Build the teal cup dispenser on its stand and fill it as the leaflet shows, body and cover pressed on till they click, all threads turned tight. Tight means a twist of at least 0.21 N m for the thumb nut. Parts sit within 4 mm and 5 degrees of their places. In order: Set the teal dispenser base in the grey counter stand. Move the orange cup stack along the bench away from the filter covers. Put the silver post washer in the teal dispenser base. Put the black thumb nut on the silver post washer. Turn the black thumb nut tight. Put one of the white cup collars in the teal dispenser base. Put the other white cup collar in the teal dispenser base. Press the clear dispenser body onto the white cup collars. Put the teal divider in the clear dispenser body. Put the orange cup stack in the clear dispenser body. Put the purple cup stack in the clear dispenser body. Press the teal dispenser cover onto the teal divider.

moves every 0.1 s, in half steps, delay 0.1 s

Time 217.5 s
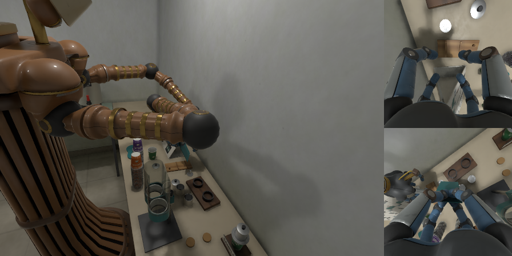C530 R498642454547587514429547448002t500494678i509503679m498515674r485502674e509561352 L508690509496600498457497410076t500548679i547500679m500453679r453500679e432573562

R482406427502536526500m508483489 L412446439500506500500e486446509
R482406427500536525500 L411448438499506502500e487456507
R481408426500536525500 L409452437499506502500e488458505
R479410425498536524500 L409454437500506500500e495464497
R477410424497536523500 L409454437500506500500e496466495
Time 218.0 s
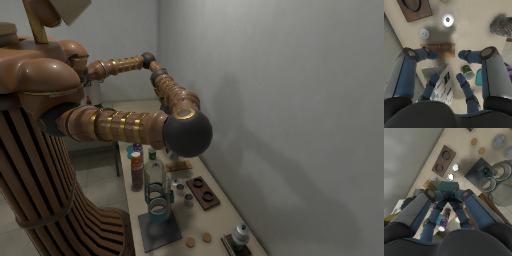C530 R492617433529596504407529475002t500494678i509503679m498515674r485502674e500551330 L484676493498600499452498412076t500548679i547500679m500453679r453500679e427558565

R478410422495534522500r514495492 L407454436499506502500e500468491
R476414419493532521500 L407458436499506502500e504470488
R475418416493532521500 L407460436500506500500e508468481
R472426412492532519500 L405464435500506500500e513472475
R470438407491530516500e436468438 L405466435500506500500e520478472
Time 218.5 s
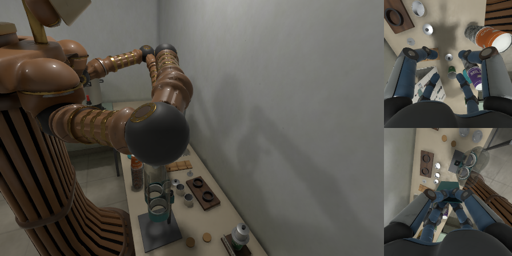C530 R486594411509599495401510505002t500493678i509503679m498515674r485502674e486542312 L460664476499600500447499415076t500548679i547500679m500453679r453500679e426547562

R470478409490526515500e419458431 L407470436500506500500e526484469
R471520419492522514500r513495492e427480438 L410478440e530492461
R480550448494516511500e464510462 L424494450499502502500e532504462
R491560479494512506500e498524487 L445512463499502502500e531516467
R499548497e511520501 L469522481499502502500
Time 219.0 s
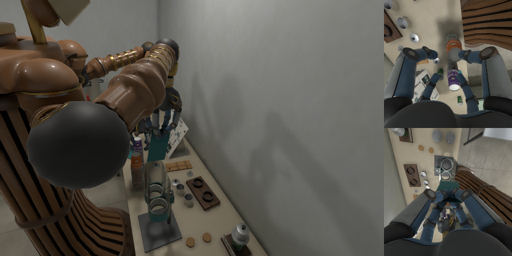C530 R479593388496599489404499526002t500493678i509503679m498515674r485502674e468537295 L436658459500600500444501417076t500548679i547500679m500453679r453500679e434543552

R498530504e508514502 L486522497
R494512503500500500500
R493500501 L493502501
hold
Rm509484489
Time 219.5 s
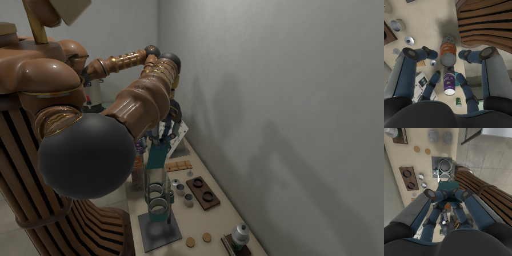C530 R479600388494599487404498529002t500493678i509503679m498515674r485502674e469540294 L432662457500600500443500418076t500548679i547500679m500453679r453500679e437546550

Rr513494492
hold
hold
hold
hold
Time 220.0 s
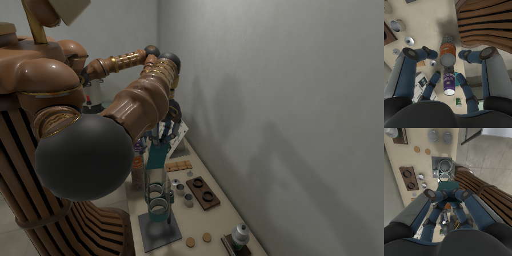C530 R479600388494599488404498529002t500493678i509503679m498515674r485502674e469540294 L432662456499600500443500418076t500548679i547500679m500453679r453500679e437546549

hold
R495498502 L496500503
Rm509484490
hold
R496498503
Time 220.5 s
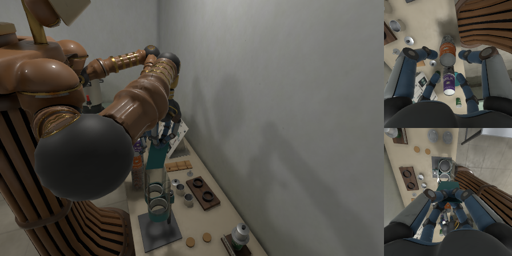C530 R479600388494599488404498529002t500493678i509503679m498515674r485502674e469540294 L432662457499600500443500418076t500548679i547500679m500453679r453500679e437546550

hold
Rr512494493
hold
R495502502500502500500
R495508502501504498500
R496512503501506498500
R495518502504508497500
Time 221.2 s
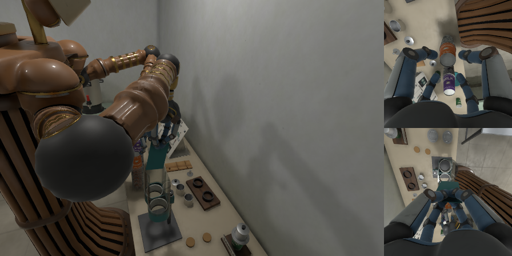C530 R478602388494599488405498531002t500493678i509503679m498515674r485502674e469541294 L432662457499600500443500418076t500548679i547500679m500453679r453500679e437546550

R495522502504508497500
R496520500504506497500m510484490
R496516503
R496512503e502504501
R496506503
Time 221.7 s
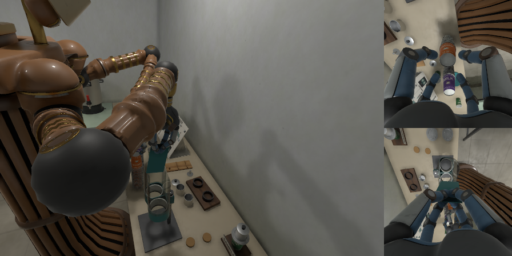C530 R478607388495599491407499536002t500493678i509503679m498515674r485502674e469544292 L432662456499600500443500418076t500548679i547500679m500453679r453500679e437546550

R497502501
hold
hold
L497500501
hold
Rr511494493
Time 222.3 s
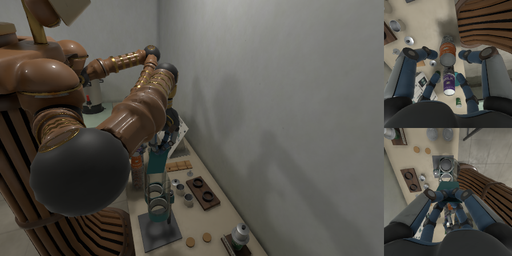C530 R478608388495599491407499536002t500493678i509503679m498515674r485502674e468544292 L432662457499600500443500418076t500548679i547500679m500453679r453500679e437546550

hold
R496498503
R501498503498500499500
R504498505
R503498504m510485490r511493493
R501498503
R500498500
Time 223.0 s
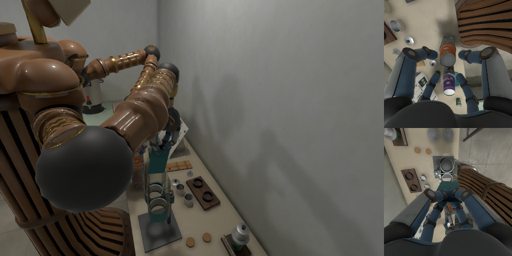C530 R479608389495599490407499536002t500493678i509503679m498515674r485502674e469544293 L432662457499600500443500418076t500548679i547500679m500453679r453500679e437546550

R499498497
R499498497500502500500
R499498497
hold
hold
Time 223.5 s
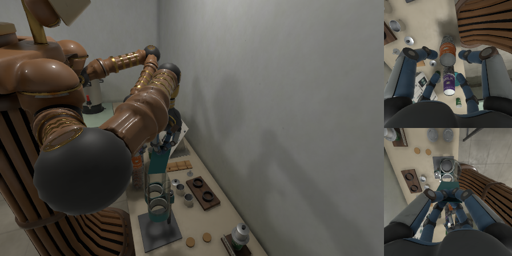C530 R480608388495599490407499537002t500493678i509503679m498515674r485502674e469544292 L432662457499600500443500418076t500548679i547500679m500453679r453500679e437546550

R495498504
R497498505
hold
Rm511485490
hold
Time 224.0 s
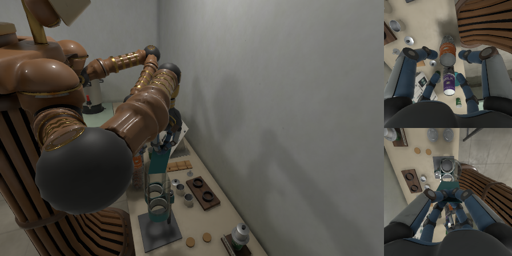C530 R480608388495599490407499537002t500493678i509503679m498515674r485501674e469544293 L432662457499600500443500418076t500548679i547500679m500453679r453500679e437546550

hold
R493500501499500497500
R490502502502500492500
R488502498503502490500
R487502495505502491500r510493494
R486502497504500493500
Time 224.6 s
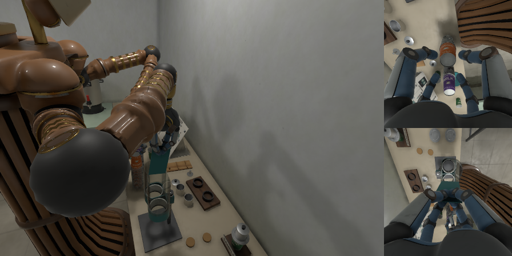C530 R479609388499600491407502537002t500493678i509503679m499515674r485501674e468545291 L432662457499600500443500418076t500548679i547500679m500453679r453500679e437546550

R488504498504496493500m511485491
R499500502499500502500
Rm511486491
R501500503
hold
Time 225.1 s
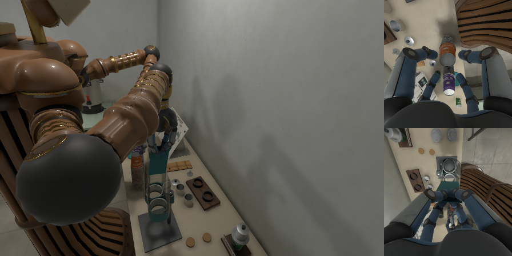C530 R479609388501600493407504538002t500493678i509503679m498515674r485501674e466546290 L432662457499600500443500418076t500548679i547500679m500453679r453500679e437546550

hold
hold
hold
R497500501
R497502501500498500500
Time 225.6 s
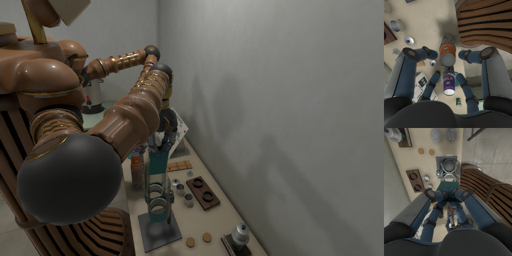C530 R479609388501600493407504537002t500493678i509503679m498515674r485501674e466545290 L432662457500600500443500418076t500548679i547500679m500453679r453500679e437546550

R497502501500494500500
R498502499500494500500
R496502498501494498500
R496502498501494498500
R496502500498494499500m512486491
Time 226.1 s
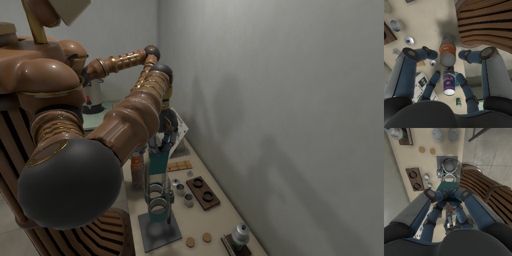C530 R479609387502600494406504533002t500493678i509503679m498515674r485501674e466547289 L432662457499600500443500418076t500548679i547500679m500453679r453500679e437546550

R496502500498496499500t499519487m514485490r511493493
R491504500502504496500t499519487
R487504500504510493500t499519486
R485506499502508492500t499520486m513486491
R500498500499496502500t500519487m511487491r510494494
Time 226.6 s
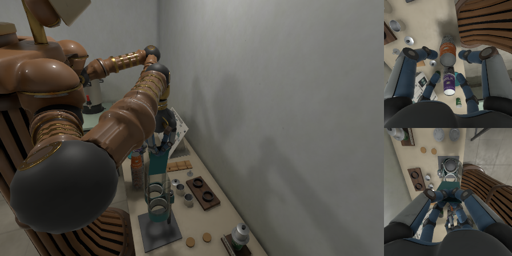C530 R478609387505600495407506536002t500493678i509502679m498515673r485501674e465547288 L432662457499600500443500418076t500548679i547500679m500453679r453500679e437546550

Rm511487492
R501502503r510493494
hold
hold
hold
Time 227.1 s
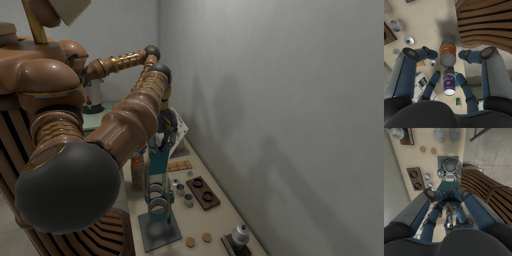C530 R479609387503600494406504534002t500493678i509503679m498515674r485501674e466548289 L432662457499600500443500418076t500548679i547500679m500453679r453500679e437546550

R495500502500502500500
R496500503498508499500
R495502504498510499500
R495502504498510499500
R495500504500508500500
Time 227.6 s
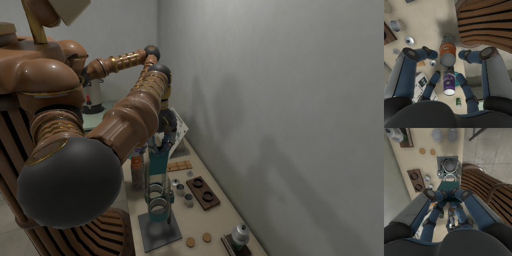C530 R478610388503600493408505538002t500493678i509503679m499515674r485501674e466547289 L432662457499600500443500418076t500548679i547500679m500453679r453500679e437546550

R495498504500506500500
R495498502501506498500
R496498503501508498500
R495500502501504498500
R492500498502492496500
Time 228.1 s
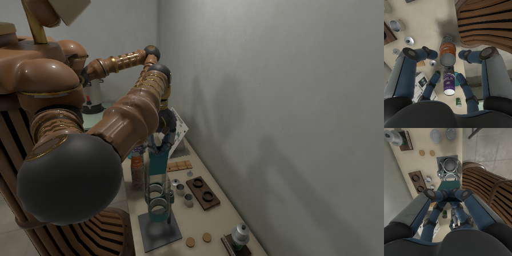C530 R478610388503600493410505544002t500493678i510502679m500515674r485502674e466545290 L432662457499600500443500418076t500548679i547500679m500453679r453500679e437546550

R489502494503482495500m510488492e489516487
R491500495503486495500
R495500497
hold
hold
